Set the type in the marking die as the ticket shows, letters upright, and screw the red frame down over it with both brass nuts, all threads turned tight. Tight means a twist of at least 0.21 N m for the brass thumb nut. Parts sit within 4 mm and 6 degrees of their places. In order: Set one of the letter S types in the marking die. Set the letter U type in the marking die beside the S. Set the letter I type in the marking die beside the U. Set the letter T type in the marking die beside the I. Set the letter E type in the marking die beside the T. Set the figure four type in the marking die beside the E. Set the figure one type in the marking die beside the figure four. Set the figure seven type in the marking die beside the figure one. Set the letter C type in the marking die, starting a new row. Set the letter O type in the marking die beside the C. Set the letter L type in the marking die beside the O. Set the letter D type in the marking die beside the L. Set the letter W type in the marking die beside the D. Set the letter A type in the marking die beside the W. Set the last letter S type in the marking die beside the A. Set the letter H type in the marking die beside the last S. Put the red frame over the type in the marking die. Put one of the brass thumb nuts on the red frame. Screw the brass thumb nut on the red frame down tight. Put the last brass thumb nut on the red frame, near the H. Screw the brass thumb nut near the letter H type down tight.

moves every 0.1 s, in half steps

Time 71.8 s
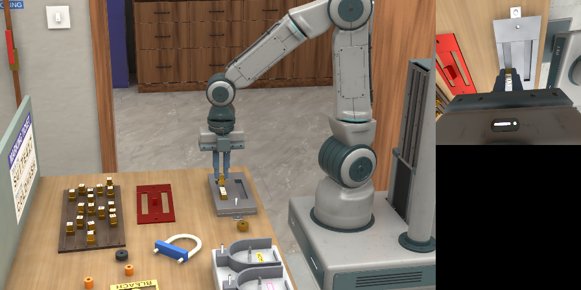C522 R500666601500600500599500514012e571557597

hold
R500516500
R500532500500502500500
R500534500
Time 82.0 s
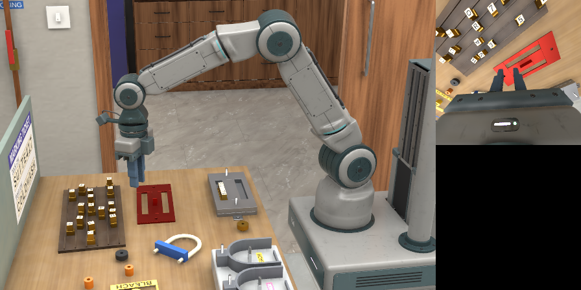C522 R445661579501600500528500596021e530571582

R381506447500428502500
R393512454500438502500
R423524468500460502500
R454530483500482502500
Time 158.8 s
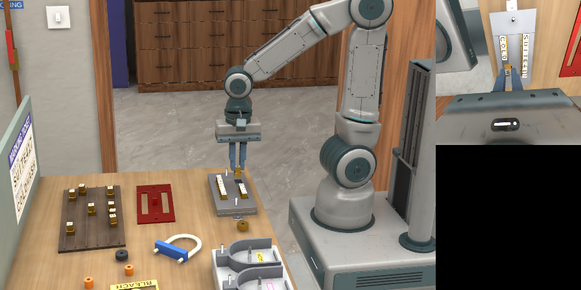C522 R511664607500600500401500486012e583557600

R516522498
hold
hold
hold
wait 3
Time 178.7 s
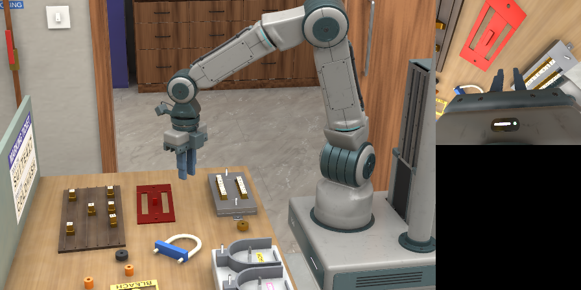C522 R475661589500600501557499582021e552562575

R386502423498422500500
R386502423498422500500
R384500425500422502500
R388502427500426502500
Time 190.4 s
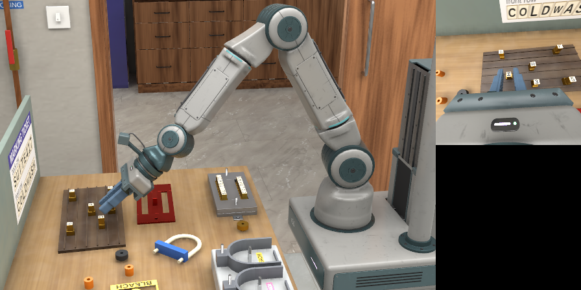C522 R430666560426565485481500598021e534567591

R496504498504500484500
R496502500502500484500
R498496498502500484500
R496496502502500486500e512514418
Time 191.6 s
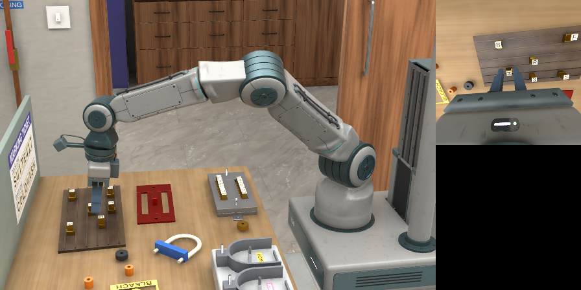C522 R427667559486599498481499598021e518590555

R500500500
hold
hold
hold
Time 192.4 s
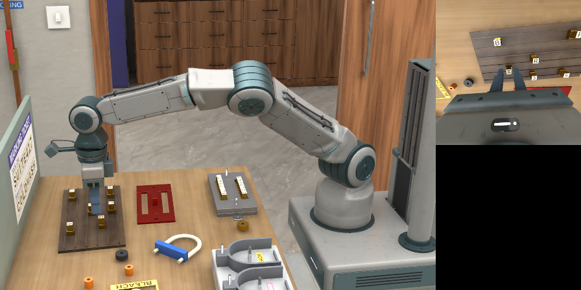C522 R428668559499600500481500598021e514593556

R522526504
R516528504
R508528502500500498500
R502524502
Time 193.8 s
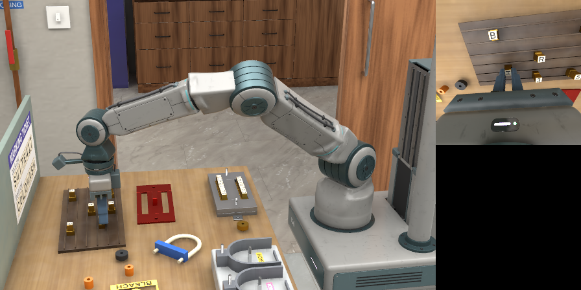C522 R431675560500600500481500598012e515593554

R504456502500498500500
R522436514500488500500
R541430529500476500500
R569450550500462500500
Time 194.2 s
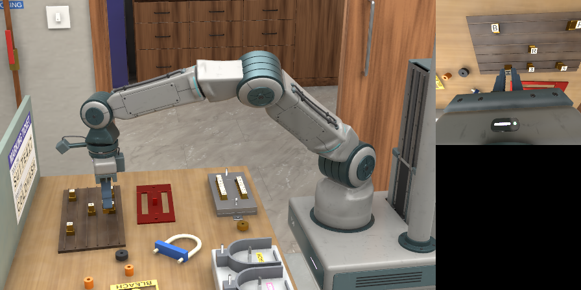C522 R433666562500600500475500597012e520586557

R591476566500450500500
R602494574500444498500
R606498574502442498500e579434554
R604500574502442498500e579442558
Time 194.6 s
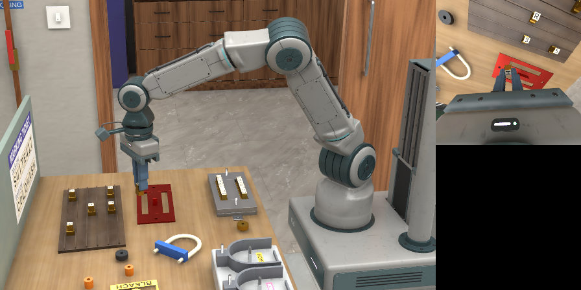C522 R454661577500600500439500579012e536571567

R604500574500442500500e579446566
R604498574500442498500
R604498574500442498500
R604500574500442498500
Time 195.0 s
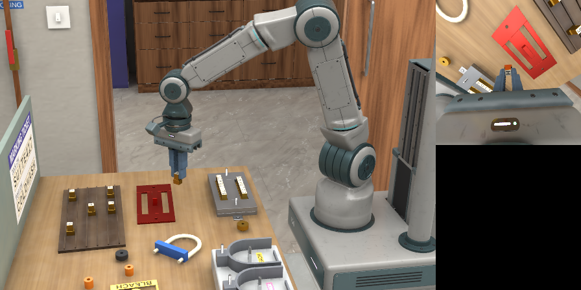C522 R473661590500600500415500552012e553561582

R604500576500442500500
R604500574502442500500
R602500572502442498500
R595504566500448498500
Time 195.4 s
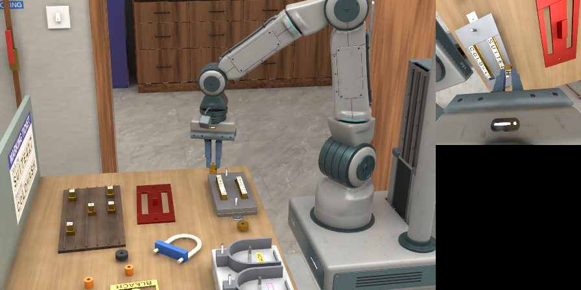C522 R497661608499600500400499508012e572557599

R581510560500456498500
R557520541500472500500
R533528525
R514520510
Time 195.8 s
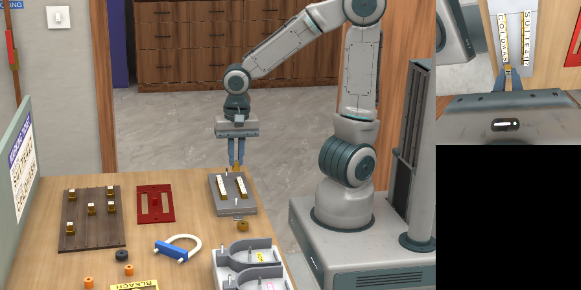C522 R510665617499600500401499486012e582557607

R504508504502500498500
Re498500506
R498500500500500500500
hold
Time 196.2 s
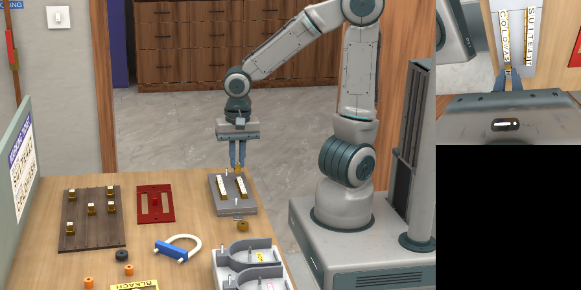C522 R510666617500600500401500486012e582557607

hold
hold
R500510498
R500520496
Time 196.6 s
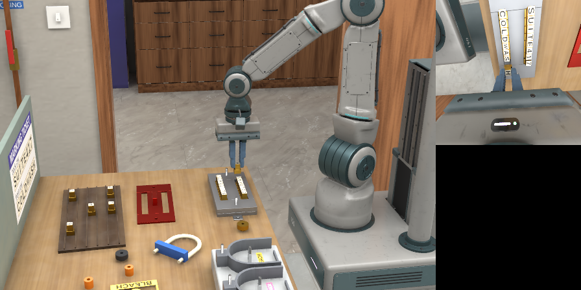C522 R510667617500600500401500486012e581557607

R500522494
R500518496
R502518498
R500518500
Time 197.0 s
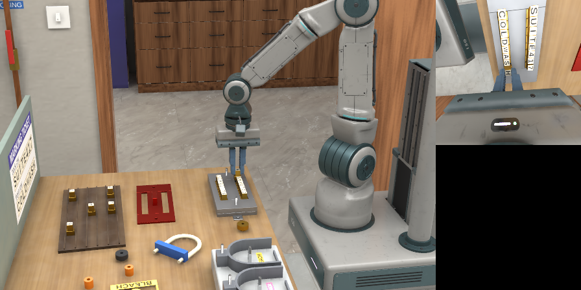C522 R510671616500600500401500486012e577557604

R500518502
R500520502
R498520502
hold
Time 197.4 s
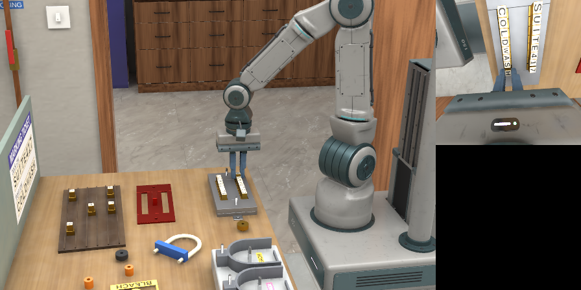C522 R510674617500600500401500486012e574557602

R498500500
hold
R498500500500500500510
R498500500500500500509
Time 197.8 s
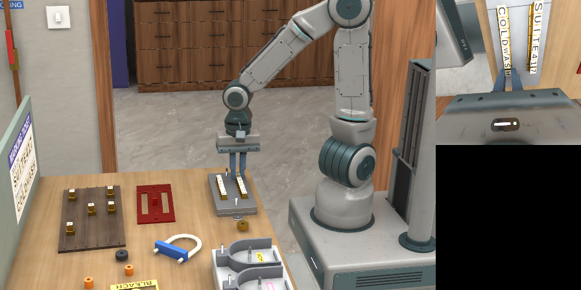C522 R510675617500600500401500486013e573557601

hold
hold
R500496500
R500478500
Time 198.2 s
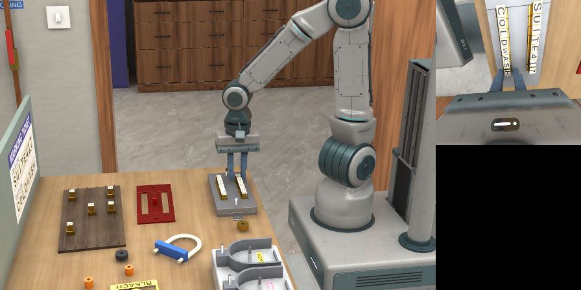C522 R510674617500600500401500486021e573557601

R496458498500504500500
R478440492500520502500
R456436481500540500500
R431454468500560500500
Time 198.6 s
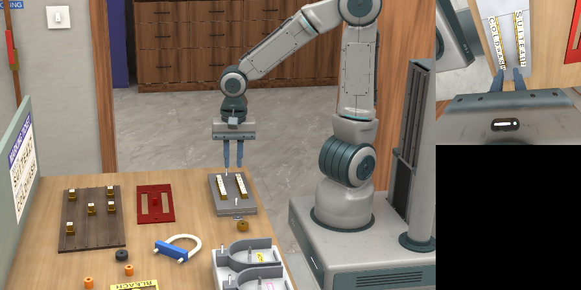C522 R506664615500600500400500500021e579557605

R415478462500576500500
R405496458500584500500
R405500458500586500500
R407500458500586500500
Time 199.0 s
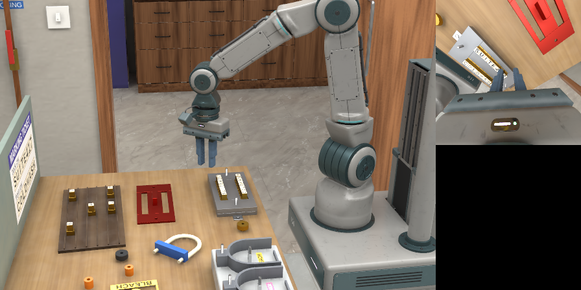C522 R488661607500600500416500554021e562558592

R407500458500584502500
R405502458500584502500
R407504460500582502500e420540430
R417516464500570502500
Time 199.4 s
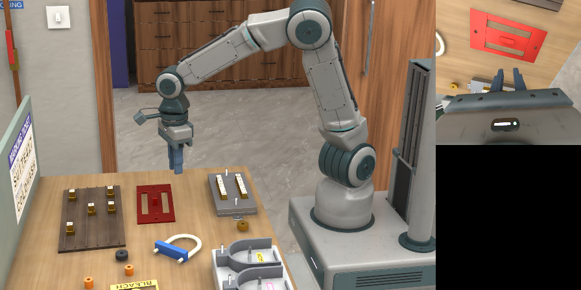C522 R468661598500600500461500592021e545564578

R431526468500552502500
R452534481500530500500
R472536489
R490524496
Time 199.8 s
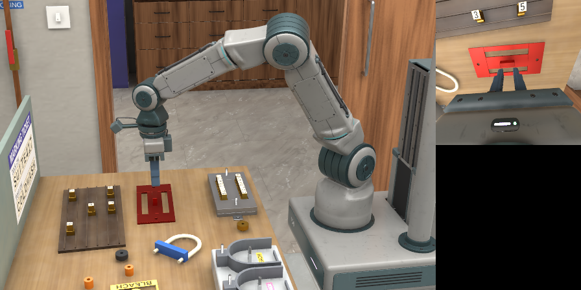C522 R458668593501600500485500599021e533571570

hold
hold
hold
hold
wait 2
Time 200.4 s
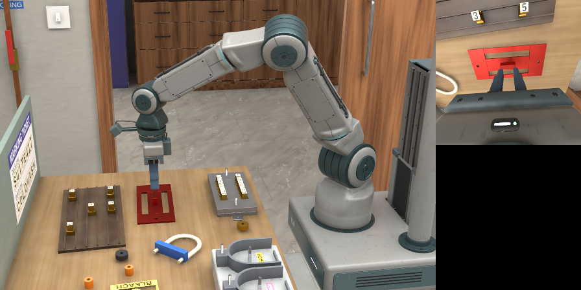C522 R458669593500600500485500599021e533572570

R500500500500500500535
hold
hold
hold
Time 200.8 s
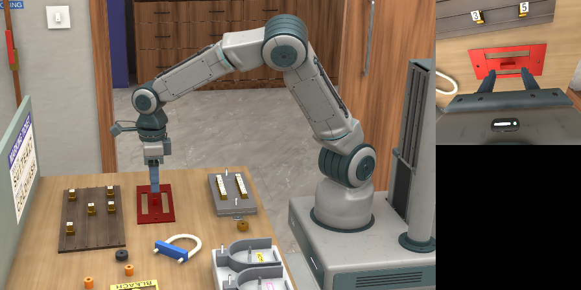C522 R458669593500600500485500599056e533572570

R498508500
R498522500500502502500
R498534498
R500536498500502500500
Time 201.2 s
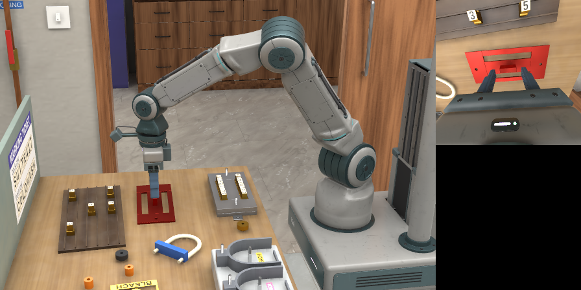C522 R457673592499600500486500599056e532573569

R500534500
R500530500
R500520502
R500510500
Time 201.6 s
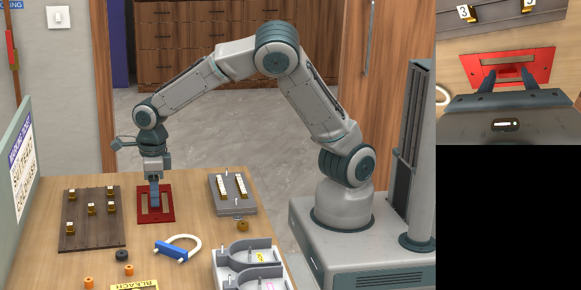C522 R457679593500600500486500599056e529575569

hold
hold
R500500500500500500460
R500500500500500500460
R500500500500500500460
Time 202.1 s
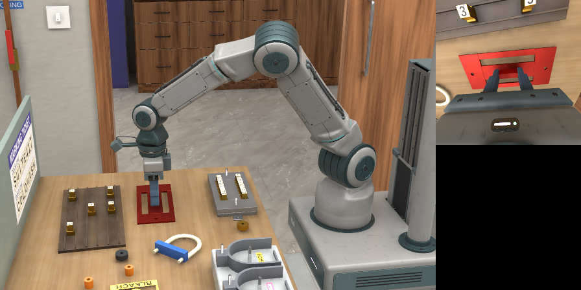C522 R457679592500600500486500599040e528575569

R500500500500500500490
R500496500500500500490
R500476500500500500490
R502450500
R508424502e538476507
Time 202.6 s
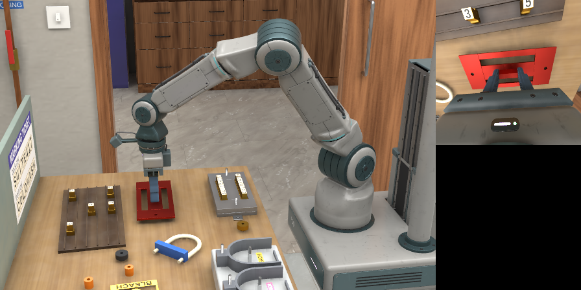C522 R457674592500600500486500599040e531573569

R520416504e550468511
R550434509
R580460516
R598484520
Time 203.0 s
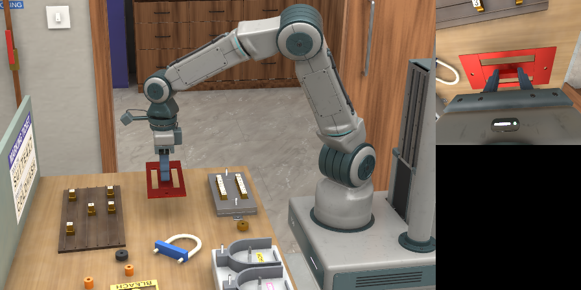C522 R466661594500600500486500599040e544565574

R602494522
R602498522
R602498520
R598502518
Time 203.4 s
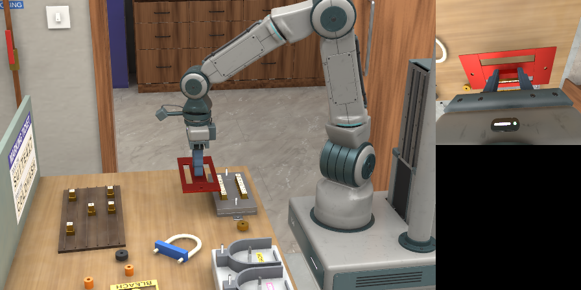C522 R485661598499600500486500599040e563558589

R592506518
R570514516
R546520509
R520516502
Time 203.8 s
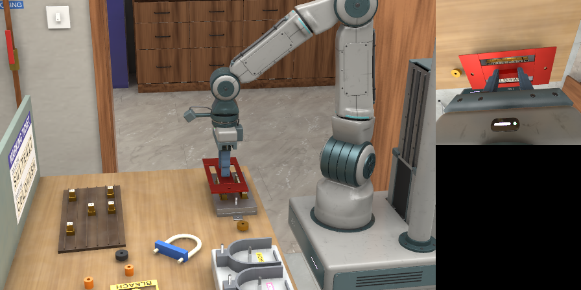C522 R502664602499600500486500599040e576557605

R508506500
hold
hold
hold
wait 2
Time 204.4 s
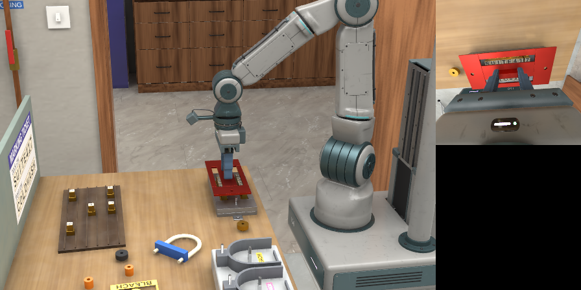C522 R503665602500600500486500599040e576557605

R508506500
R518514500500502498500
R516516500
R508514500
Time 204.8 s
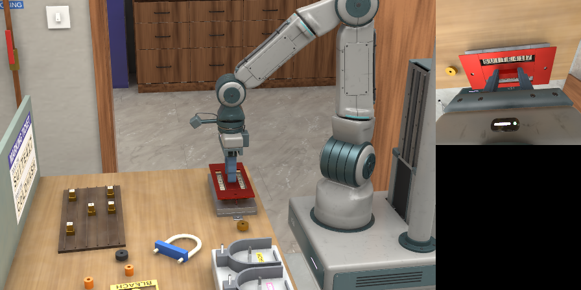C522 R506667602501600500487500599040e576557605

R502512500
R500510500
R500510500
R500508500
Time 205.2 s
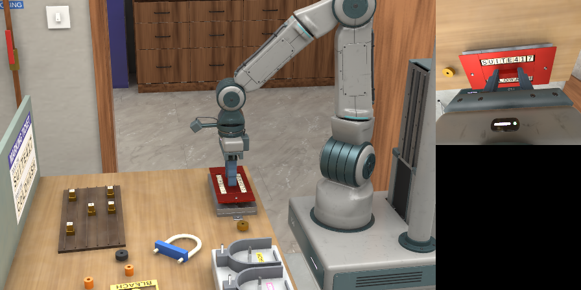C522 R506670602501600500487500599040e574557603

R500504500
hold
hold
R500506500
R500512500
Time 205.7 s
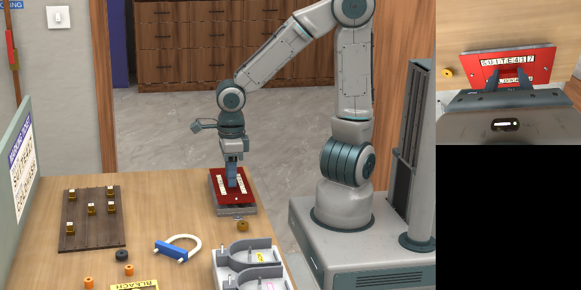C522 R506671602501600500487500599040e574557602

R500514500
R500512500
R500508502
hold
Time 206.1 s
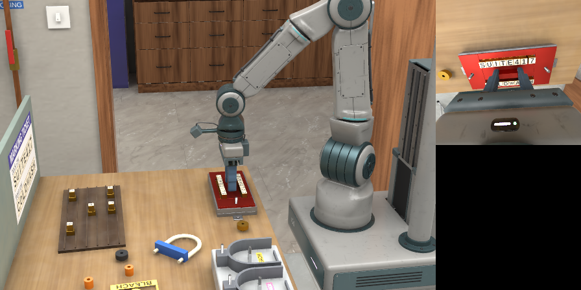C522 R506673602501600500487500599040e571557599

hold
R500502500500500500512
hold
R500502500
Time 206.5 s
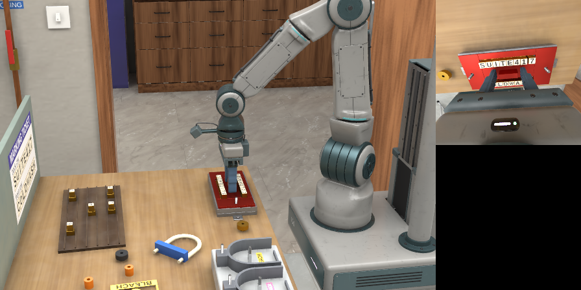C522 R506673602501600500487500599052e571557599

hold
R500496500
R500480500
R500460496500496500500e533502547
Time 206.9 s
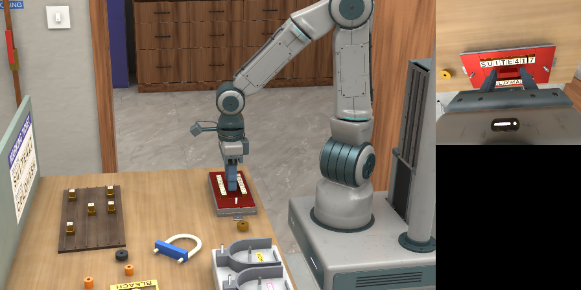C522 R506671602501600501487500599052e572557600

R502444484500478500500
R505440464500458500500
R509458444500436500500
R510482432500420500500
